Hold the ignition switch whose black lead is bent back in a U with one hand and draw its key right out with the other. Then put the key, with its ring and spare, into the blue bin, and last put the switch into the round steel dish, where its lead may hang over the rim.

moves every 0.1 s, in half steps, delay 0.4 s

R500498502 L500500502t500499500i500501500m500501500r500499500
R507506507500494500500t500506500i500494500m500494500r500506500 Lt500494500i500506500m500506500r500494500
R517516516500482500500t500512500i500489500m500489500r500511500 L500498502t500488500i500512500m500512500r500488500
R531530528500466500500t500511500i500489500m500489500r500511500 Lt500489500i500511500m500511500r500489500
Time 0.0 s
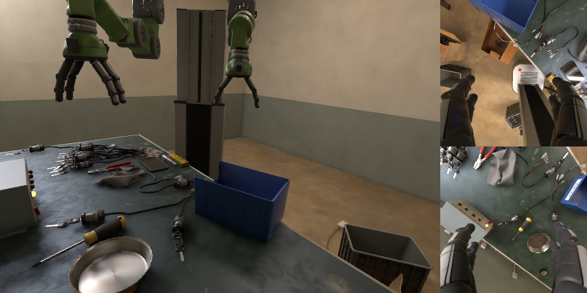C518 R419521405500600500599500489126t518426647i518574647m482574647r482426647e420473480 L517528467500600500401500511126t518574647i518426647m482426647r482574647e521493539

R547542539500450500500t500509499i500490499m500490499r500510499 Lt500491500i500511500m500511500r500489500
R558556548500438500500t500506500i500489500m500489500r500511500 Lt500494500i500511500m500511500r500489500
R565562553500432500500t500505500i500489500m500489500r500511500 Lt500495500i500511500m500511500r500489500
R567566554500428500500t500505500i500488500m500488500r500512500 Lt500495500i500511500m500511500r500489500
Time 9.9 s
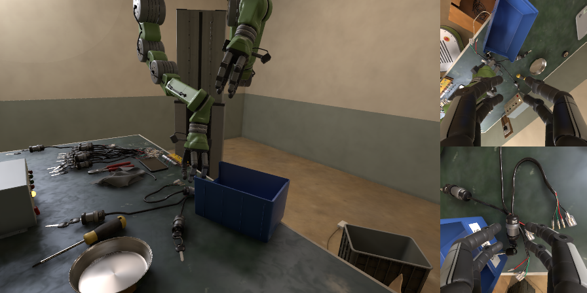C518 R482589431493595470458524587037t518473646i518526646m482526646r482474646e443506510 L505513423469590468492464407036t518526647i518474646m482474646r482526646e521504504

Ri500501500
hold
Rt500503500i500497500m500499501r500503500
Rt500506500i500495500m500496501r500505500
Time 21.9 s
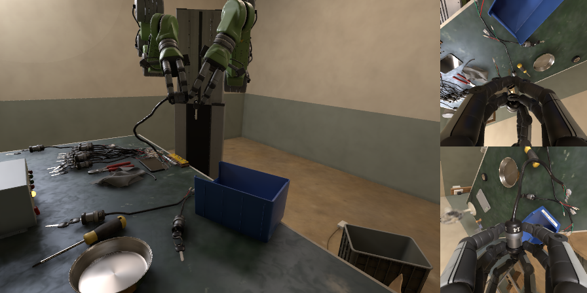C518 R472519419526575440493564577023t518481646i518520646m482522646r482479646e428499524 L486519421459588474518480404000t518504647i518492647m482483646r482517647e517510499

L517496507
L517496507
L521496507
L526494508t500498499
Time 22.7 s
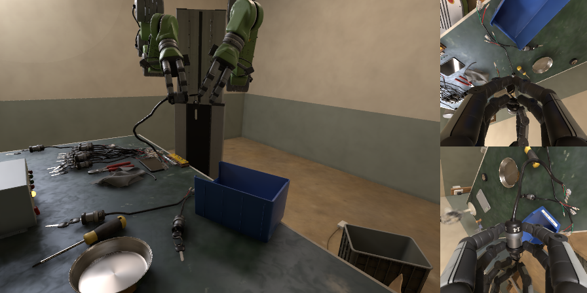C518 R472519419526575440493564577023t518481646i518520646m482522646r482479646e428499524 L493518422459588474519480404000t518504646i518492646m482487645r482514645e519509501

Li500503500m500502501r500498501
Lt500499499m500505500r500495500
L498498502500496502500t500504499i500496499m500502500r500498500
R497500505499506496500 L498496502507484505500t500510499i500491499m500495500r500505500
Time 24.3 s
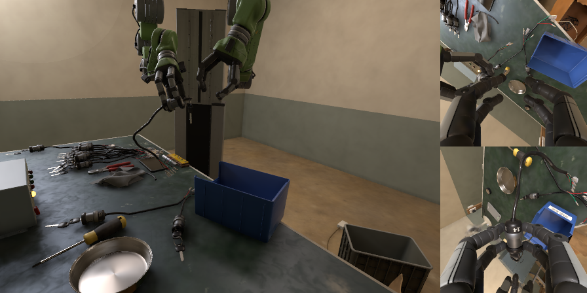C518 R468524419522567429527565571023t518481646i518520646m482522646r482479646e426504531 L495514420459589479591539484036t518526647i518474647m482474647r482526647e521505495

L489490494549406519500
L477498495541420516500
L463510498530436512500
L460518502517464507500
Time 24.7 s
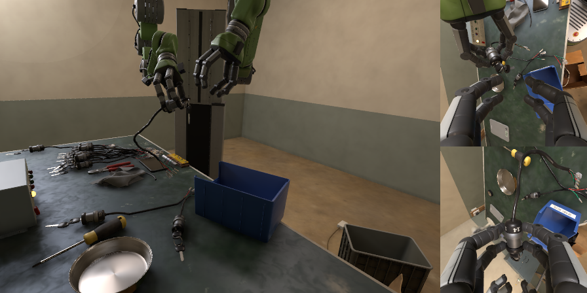C518 R467524419521566428532565569023t518481646i518520646m482522646r482479646e425505532 L494512419458589483567543560036t518526647i518474647m482474647r482526647e520501493

L464518504507486503500
L478510503
hold
hold
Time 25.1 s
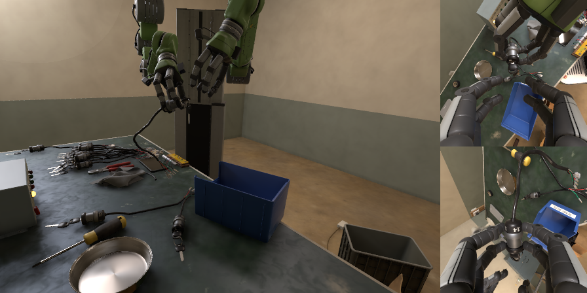C518 R468524419521566428532565569023t518481646i518520646m482522646r482479646e425505532 L488513417458589485521526594036t518526647i518474647m482474647r482526647e518501490

hold
hold
hold
Rt500511496m500484494r500514496 L494510501t500497499i500503499m500503499r500497499
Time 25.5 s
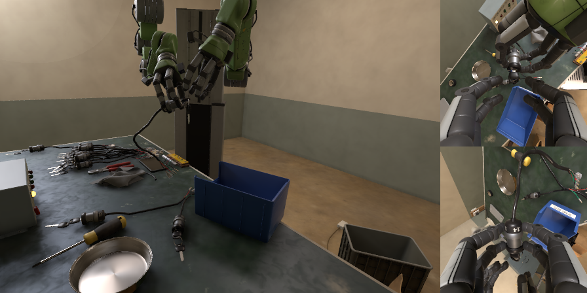C518 R467524419521566428532565569023t518481646i518520646m482522646r482479646e425505532 L484515418458589485518525595036t518526647i518474647m482474647r482526647e517504489

L490520500t500491498i500512497m500512497r500488497
L486524498t500497499i500504499m500504499r500496499e496512503
L486524498t500492498i500512497m500512497r500488497e497508505
L488524500t500504501i500495502m500495502r500505502
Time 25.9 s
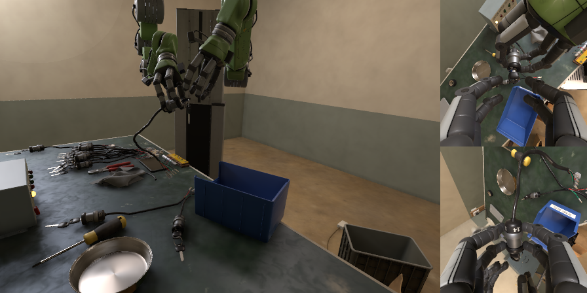C518 R468524419521566428532565569023t518481646i518520646m482522646r482479646e425505532 L484515418457589485518525595036t518526647i518474647m482474647r482526647e517504489

L490518500
L494510499i500491502
Li500496501
Li500499500
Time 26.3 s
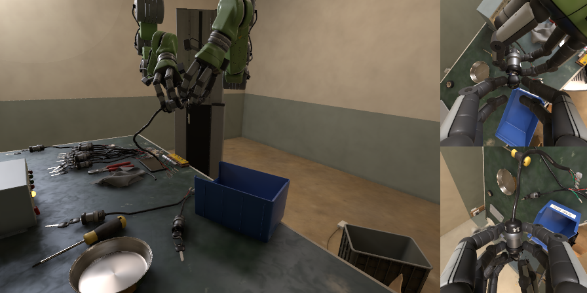C518 R467524419521566428532565569023t519480646i518520646m482522645r482479646e425505532 L481521417458589485518524595019t518518645i518484644m482484644r482516644e516506490

Lt500498500i500503500m500503500r500497500
Lt500496500i500505500m500505500r500495500
Lt500496500i500505500m500505500r500495500
Lt500496500i500505500m500505500r500495500
Lt500496500i500505500m500505500r500495500
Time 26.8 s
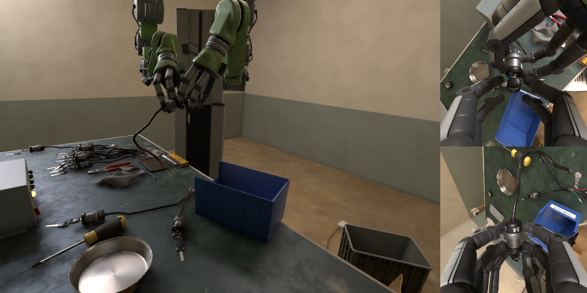C518 R467524419521566428532565569023t519480646i518520646m482522645r482479646e425505532 L480523416458589485518525595032t518524646i518475647m482476647r482524647e515508491

Lt500496500i500505500m500505500r500494500
Lt500501500i500501500m500505500r500494500
Lt500501500m500505500r500494500
Lm500505500r500494500
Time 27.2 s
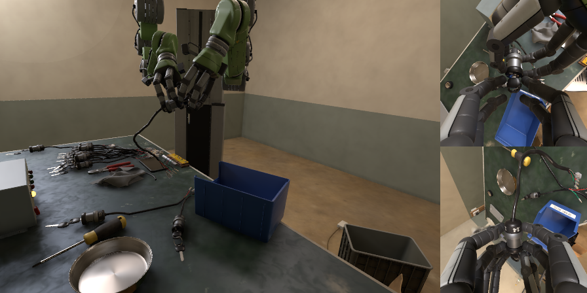C518 R467524419521566428532565569023t519480646i518520646m482522645r482479646e425505532 L480523416458589485518525595023t518519646i518481647m482482647r482518647e515508491

Lm500506500r500494500
Lm500506500r500494500
Li500502500m500503500r500498500
Rm500485495r500516495 Lt500488496i500518493m500516492r500484492
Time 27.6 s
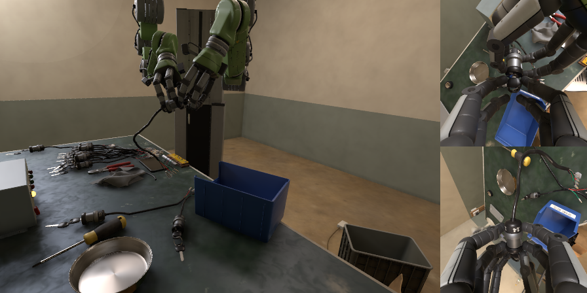C518 R467524419521566428532565569023t519480646i518520646m482522645r482479646e425505532 L480523416458589485518525595021t518519647i518482647m482487647r482512647e515508491

Lt500477489i500534482m500530480r500470479
Lt500470483i500543471m500539469r500461468
Lt500472484i500542472m500537471r500462470
Lt500472485i500543472m500538471
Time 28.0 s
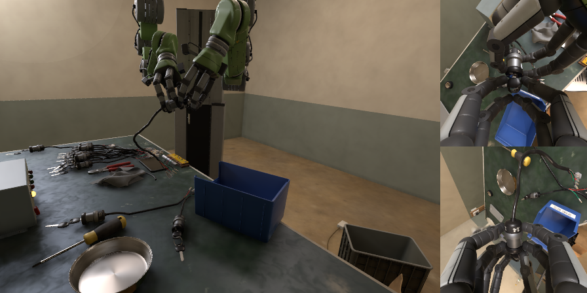C518 R467524419521566428532565569023t519480646i518520646m482522645r482479646e425505532 L480523416458589485518525595021t518519647i518482647m482492647r482507647e515508491

Li500543471
hold
hold
hold
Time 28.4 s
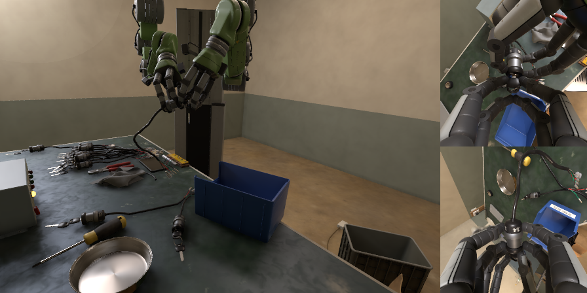C518 R468524419521566428532565569023t519481646i518520646m482522645r482479646e425505532 L480523416458589485518525595016t518515645i518484647m482495645r482504645e515508491

L501498504
hold
hold
L505496503
L509494503
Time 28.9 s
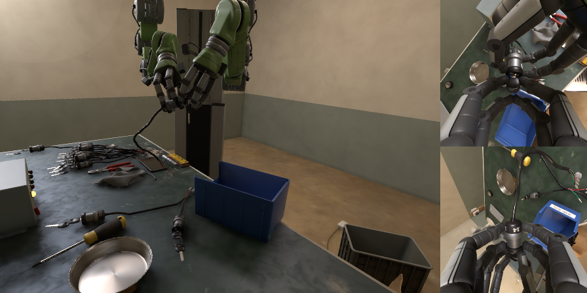C518 R467524419521566428532565569023t519481646i518520646m482522645r482479646e425505532 L480523416458589485518525595015t518515645i518484647m482495645r482504645e515508491

L512494502
L514492502
L516490502
L518490501
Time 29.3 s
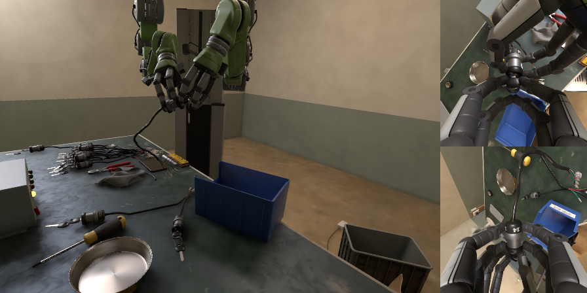C518 R468524419522566428532565569023t518481646i518520646m482522645r482479646e425505532 L481522416457589485518525595015t518515645i518484647m482495645r482504645e515508491

L518490501
L518490501
L520488501
L520490501
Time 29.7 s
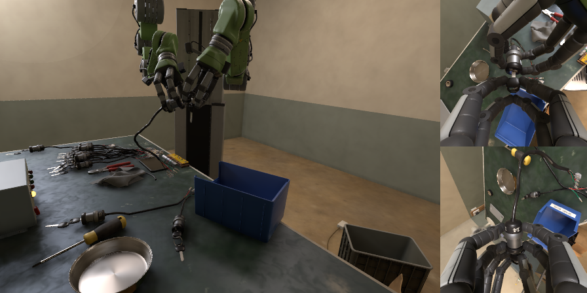C518 R468524419522566428532565569023t518481646i518520646m482522645r482480646e425505532 L483521416458589485518525595015t519515645i518484646m482495645r482504645e516507491

L522490501
L520490501
L512492502
L504496501
